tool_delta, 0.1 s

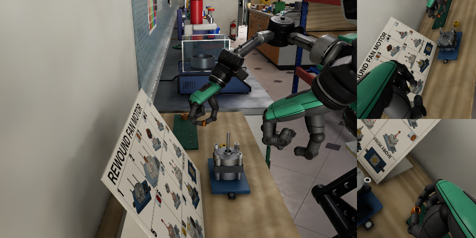R 65 404 902, 0 100 -7, -94 -2 -35, 4, tips 18 33 106, 18 59 108, 7 45 63, -10 42 56, -22 42 51. L 181 272 474, -1 100 1, 69 2 -72, 8, tips 18 -30 106, 18 -64 108, 6 -43 74, -10 -40 66, -21 -39 59. Base. Camera 1363, -1 39 92, 100 3 0

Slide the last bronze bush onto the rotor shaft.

R552499484500501499496t500503498i501494497m500500500r500500501l501500500 L500500500500500500501t500500500i500500500m500500500r500500500l500500499
